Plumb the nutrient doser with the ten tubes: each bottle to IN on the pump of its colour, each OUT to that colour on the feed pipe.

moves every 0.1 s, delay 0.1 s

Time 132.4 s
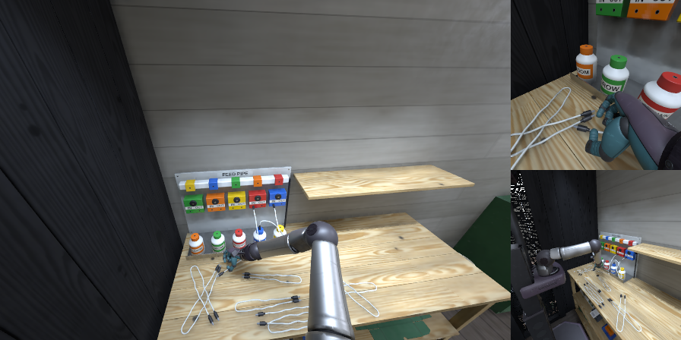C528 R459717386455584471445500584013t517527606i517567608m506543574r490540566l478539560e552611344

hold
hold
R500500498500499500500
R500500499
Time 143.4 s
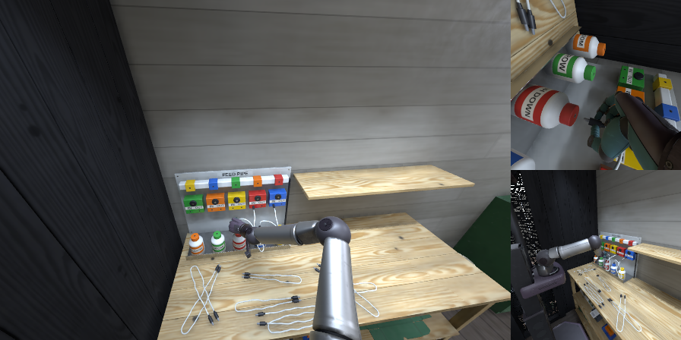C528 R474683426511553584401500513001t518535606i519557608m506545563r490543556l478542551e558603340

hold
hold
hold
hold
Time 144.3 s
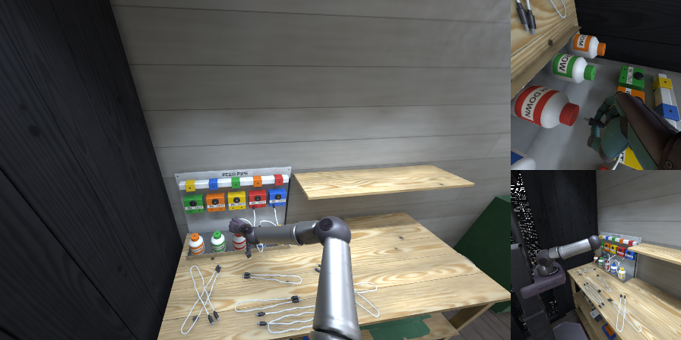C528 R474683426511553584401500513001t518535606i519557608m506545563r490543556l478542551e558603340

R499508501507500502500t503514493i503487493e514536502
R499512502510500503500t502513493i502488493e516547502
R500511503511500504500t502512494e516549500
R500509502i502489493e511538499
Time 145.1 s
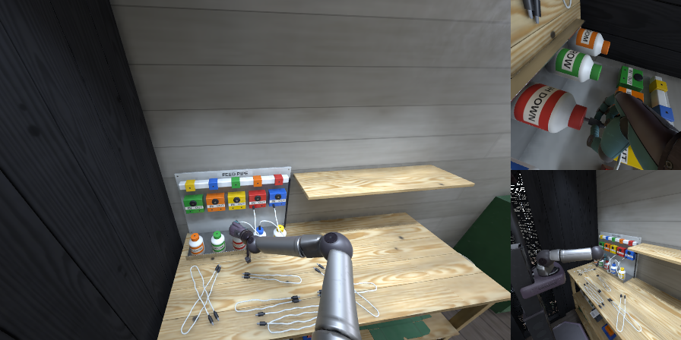C528 R474688427509542590401494513002t519534606i518557608m506545563r490543556l478542551e564621340

R501504498501500504500
R501505498501500505500t502513494i503488493
R502505498500500506500t503515492i503485491
R501506499500500505500t503517491i503484490
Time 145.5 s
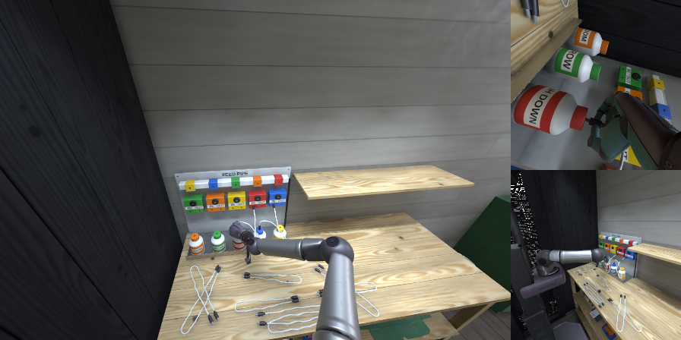C528 R474689427507542591401490513001t517535606i519557608m506545563r490543556l478542551e566625340

R501506499t503518490i503482488
Rt504520488i504480486
R500505498t504521488
hold
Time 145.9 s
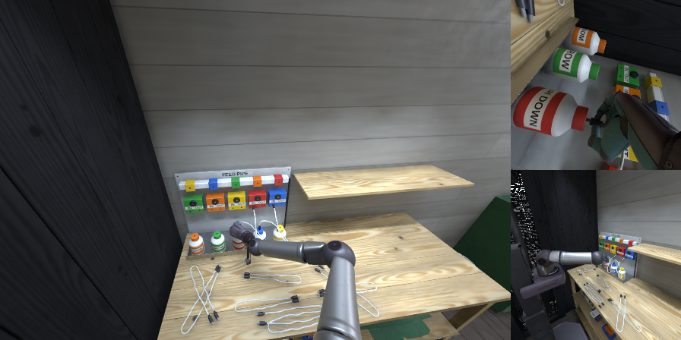C528 R474689427506542591402486513001t517535605i519557608m506545563r490543556l478542551e568629339

R500505498500500500500
Rt505520488i505479486
hold
hold
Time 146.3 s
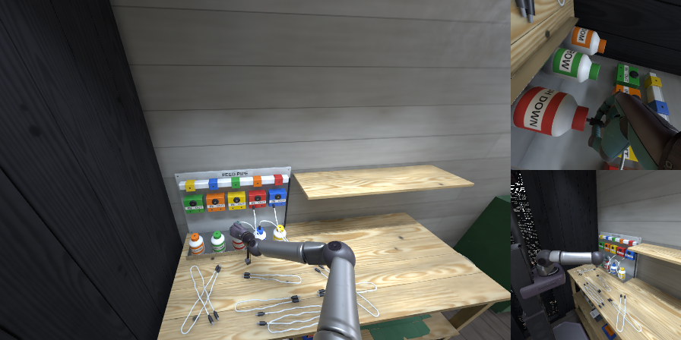C528 R474689427506541591402486513001t517535605i518557608m506545563r490543556l478542551e568630339

R499504498499500496500
R498504498499500493500
R498505498
R499506497499500496500
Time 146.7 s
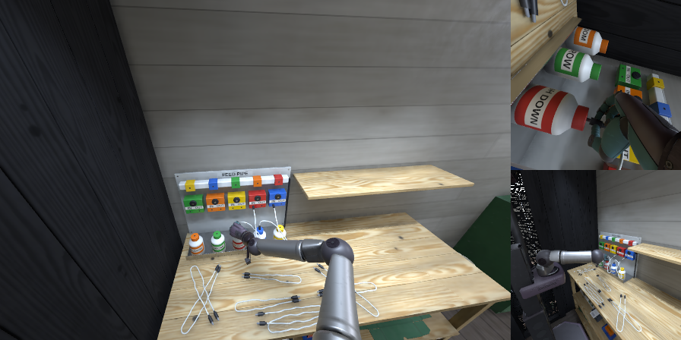C528 R474689428508542591401490513001t517535605i518557608m506545563r490543556l478542551e566627340

hold
hold
R500505498
hold
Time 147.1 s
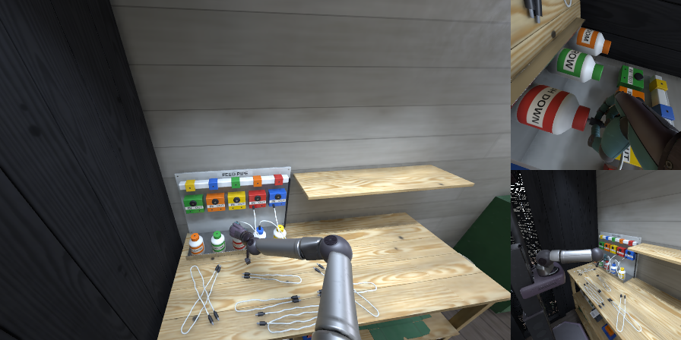C528 R474690427509542590401493513001t517535605i518557608m506545563r490543556l478542551e564624341

hold
R499506498500499498500t505523485i506477483
R499506498500499497500t505526482i506475480
Ri507474479
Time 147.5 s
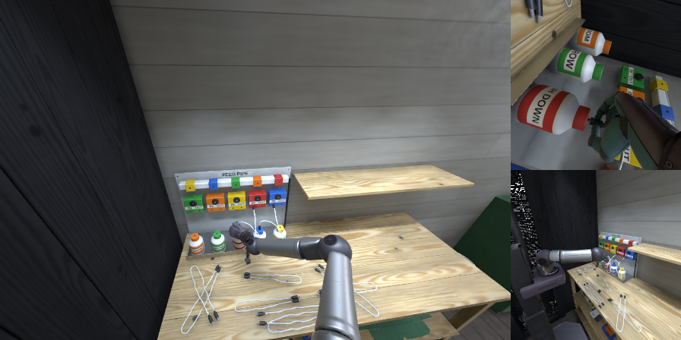C528 R474690428509542590401493513000t517536605i518557608m506545563r490543556l478542551e564624341

R499506498499500497500t506526482
R498503498498500493500
R497500498498500489500t505521487i505479485e478470506
R498499498498500490500t501507496i501492496
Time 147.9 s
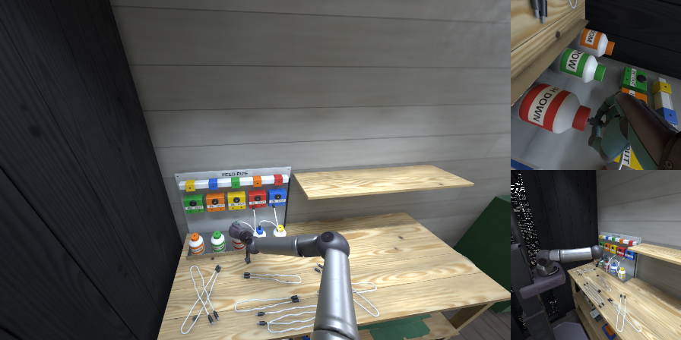C528 R473690428511542590401499513000t517536605i518557608m506545563r490543556l478542551e562620342

Rt499499500i500501500
R499500498500500497500t499497500i500503500
Rt499497500i500503500
hold
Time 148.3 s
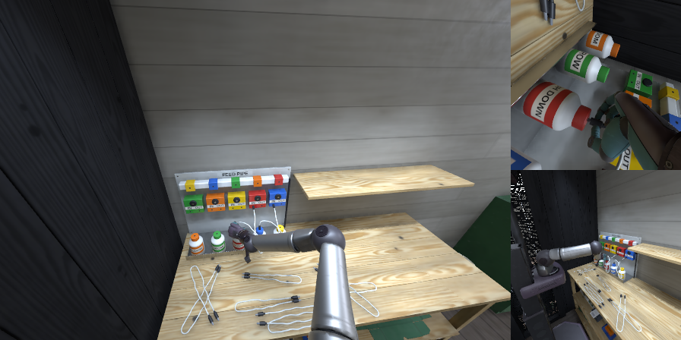C528 R473690427514542590401506513004t516533605i518560608m506545563r490543556l478542551e557614342

R500498499500500500500
R503490498497501504500t500499500
R504483497495501507500
R505483497496501507500t500500499
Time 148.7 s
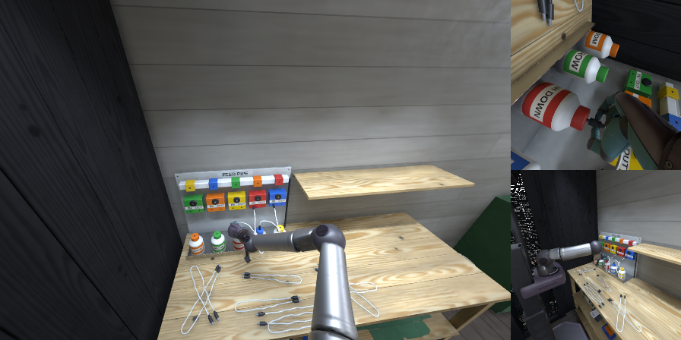C528 R474689427514544589401504513007t516531605i518561608m506545563r490543556l478542551e558613342

R503489498t500501500i499501500m500499502r500499502l500499501
Rt501501501m500499506r500498503l501498503
Ri500501499m500498507r501497505l501498506
Rm500499507r500499506l501499503
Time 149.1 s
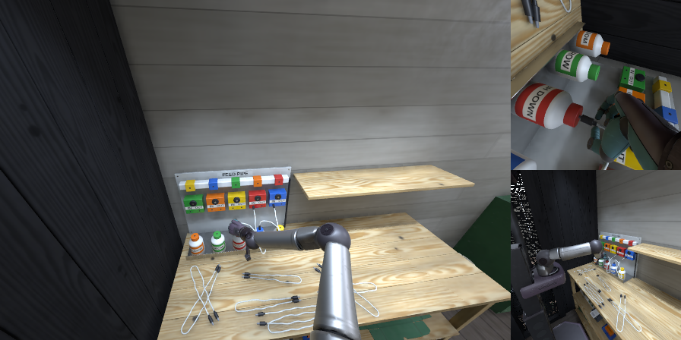C528 R474685426512547588401500513006t517532606i518562608m506544567r490541558l478540553e560611341

Rt501505501i501495500m500500506r500499507l501499506
Rt500505500
Rt500504500
Rt500497500i500495500l500500501
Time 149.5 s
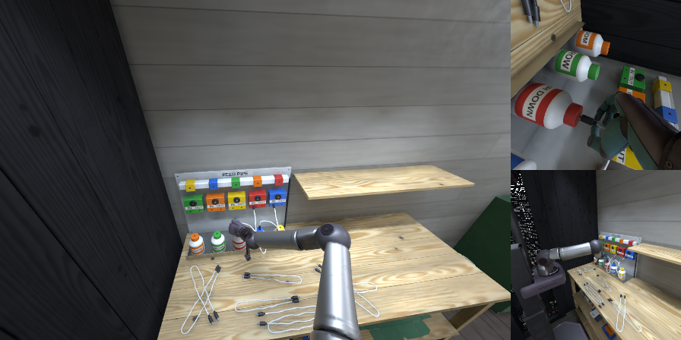C528 R474685426512547588401500513000t517536607i519558608m506543574r490540566l479539559e560611341

Ri500495500
Ri500495500
Rt501504498i501495497
Rt502515493i503488492m500500498r500500497l500500498
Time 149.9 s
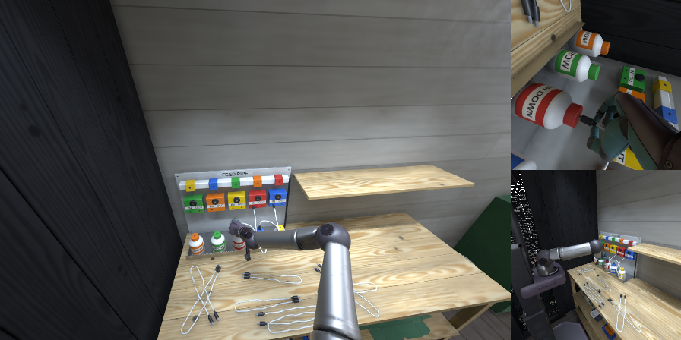C528 R474685426512547588401500513001t517532607i519554609m506543574r490540566l479539560e560611341

Rt502517491i503487490m500500497l501500497
Rt502517491i504485490m500500497r500500497
Rt502513493i503488492m500500497r500500497l501501497
Rt502514492i503486491m500500497r500500497
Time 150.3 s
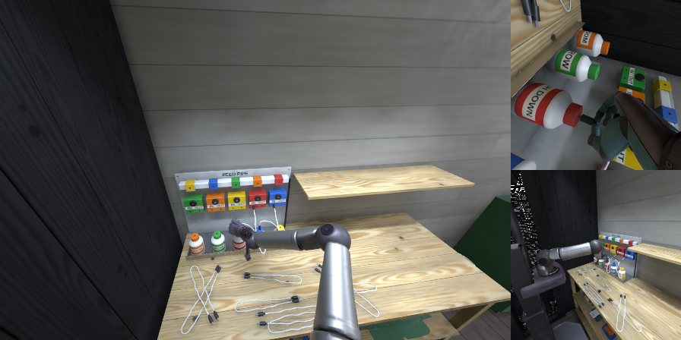C528 R474685426512547588401500513000t518537605i519553607m506543571r490540563l479539557e560610341

Rt502517490i504484489m500500497l501500498
Rt502519488i504481486m500500497r500500497l500500498
Rt503522486i505479484m500500497l500500498
Rt504524483i506477481m500500497r500501497l500500498
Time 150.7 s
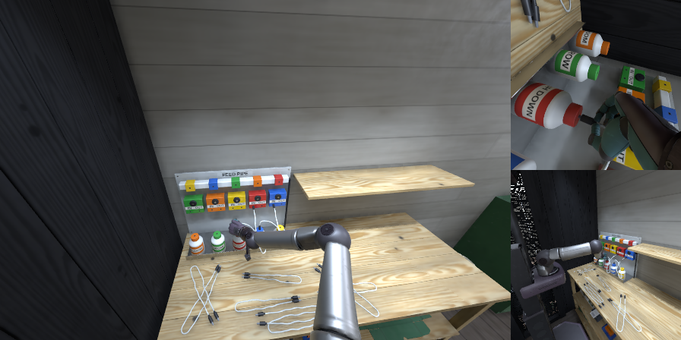C528 R474685426512547588401500513000t518537605i519553607m507544567r490540560l479540554e560610341

Rt504526480i506475478m500500497l500501498
R501501499t504527480r500501498
R501502499m500501498
R501505500r500501499l500501499
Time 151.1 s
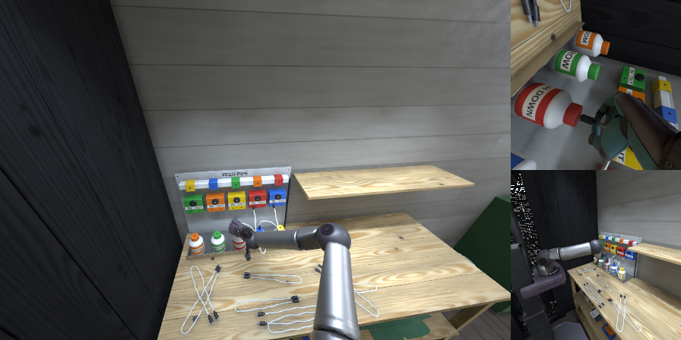C528 R474685426512547588401500513000t518538605i519553607m507544564r490541557l478541552e560611341

R502507500
R502510500
R502512499r499501499
R503514499
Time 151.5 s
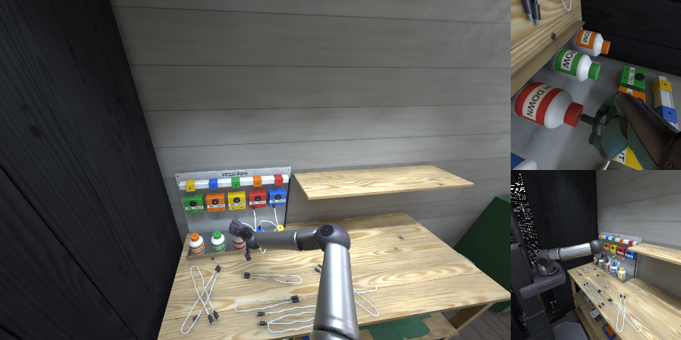C528 R474686427512546588401500514000t517539605i519553607m507545563r490542557l478541551e560612342

R503516498
R503518498
R502520498e502517501
R502521497e502517501
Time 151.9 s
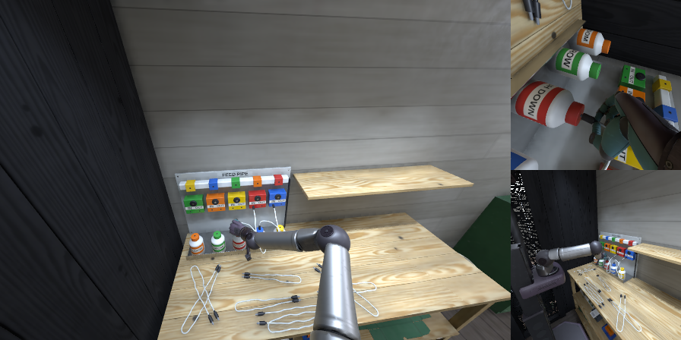C528 R475686428512546588401499514000t517540604i519555607m507545563r490542556l478542551e560613342

R503518498e503513500
R503518497e503513500
hold
hold
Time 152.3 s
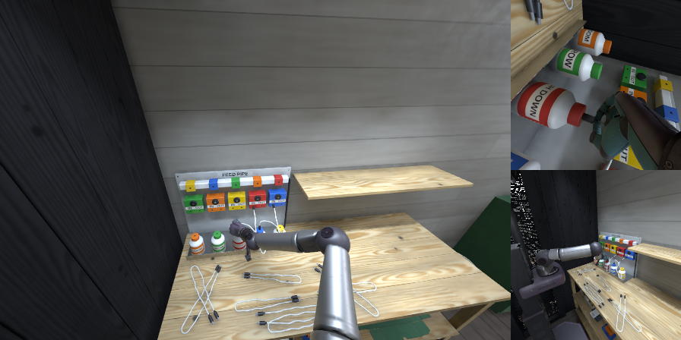C528 R475687428512546588401499514000t517541604i519556606m507545563r490542556l478542551e561615343

hold
hold
R501506499t505522484i507472481r500501500
R500496500t505521485i506473482
R500494500499500499500t503514491i504481489m500500502r500500502l500500501
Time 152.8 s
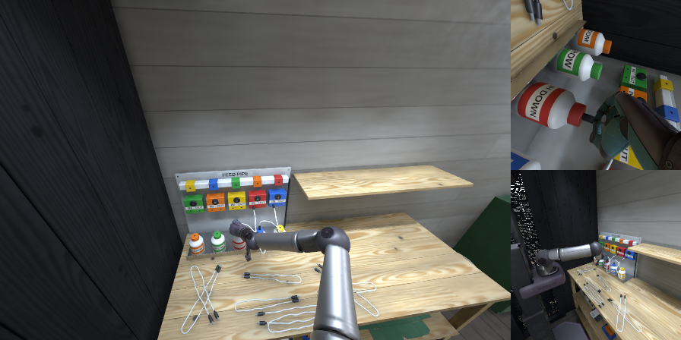C528 R475687428512547588401499514000t517541604i519556607m507545563r490542556l478542551e561615342

Rt502500498i501497497m500499507r500498506l500499503
Rt500489502i498510500m500498508r500498505l501497506
Rt500487503i498513500m500499506r500498507l501498507
Rt499486504i498513501
